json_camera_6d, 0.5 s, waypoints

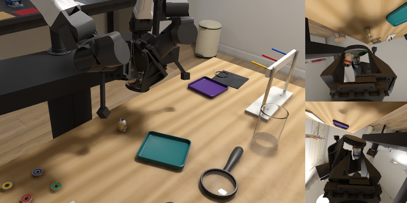R -61 -73 839, 50 -12 86, -87 -14 48, 32. L -40 -51 864, -73 68 -8, 45 39 -81, 69. Camera 510, 6 -85 -52
{"right": {"position": [-0.061, -0.073, 0.839], "rotation": [-0.060, 0.983, 0.173, -0.867, -0.137, 0.479], "gripper": 0.032}, "left": {"position": [-0.040, -0.051, 0.864], "rotation": [0.514, 0.626, 0.586, 0.448, 0.387, -0.806], "gripper": 0.069}}

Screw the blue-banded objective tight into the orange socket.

{"right": {"position": [-0.061, -0.076, 0.837], "rotation": [-0.009, 0.987, 0.163, -0.927, -0.069, 0.369], "gripper": 0.018}, "left": {"position": [-0.037, -0.051, 0.859], "rotation": [0.546, 0.669, 0.505, 0.288, 0.415, -0.863], "gripper": 0.059}}
